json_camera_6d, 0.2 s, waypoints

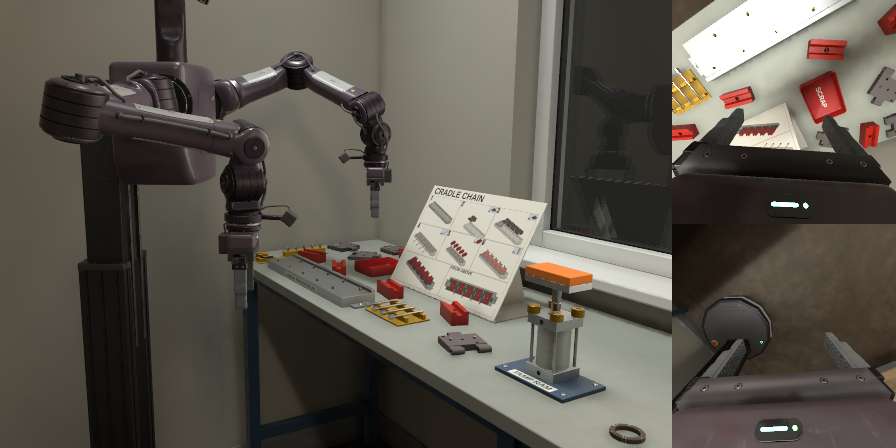R -172 129 1189, -1 98 17, 3 17 -98, 110. L 107 -40 1752, 0 98 17, 4 -17 98, 110. Base. Camera 471, 0 -98 -17
{"right": {"position": [-0.172, 0.129, 1.189], "rotation": [0.999, 0.003, 0.034, 0.033, 0.173, -0.984], "gripper": 0.110}, "left": {"position": [0.107, -0.040, 1.752], "rotation": [-0.999, -0.010, 0.037, 0.038, -0.173, 0.984], "gripper": 0.110}, "base": [0.000, 0.000, 0.000]}

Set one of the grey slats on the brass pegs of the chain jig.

{"right": {"position": [-0.172, 0.129, 1.189], "rotation": [0.999, 0.002, 0.034, 0.033, 0.174, -0.984], "gripper": 0.110}, "left": {"position": [0.106, -0.040, 1.752], "rotation": [-0.999, -0.008, 0.037, 0.038, -0.173, 0.984], "gripper": 0.110}, "base": [0.014, 0.005, -0.007]}
